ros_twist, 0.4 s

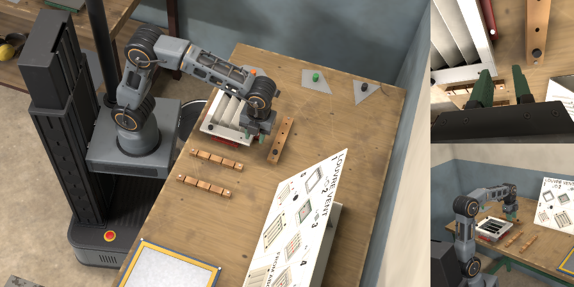R 458 -104 84, 0 0 -100, 97 -26 0, 32. Base. Camera 433 -1068 1386, -6 57 -82, 99 11 1

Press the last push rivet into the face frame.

twist: {linear: {x: 0.134, y: -0.030, z: -0.062}, angular: {x: -0.03, y: 0.01, z: 0.00}}
gripper: {position: 0.032}
cmd_vel: {linear: {x: 0.000, y: 0.000}, angular: {z: 0.000}}
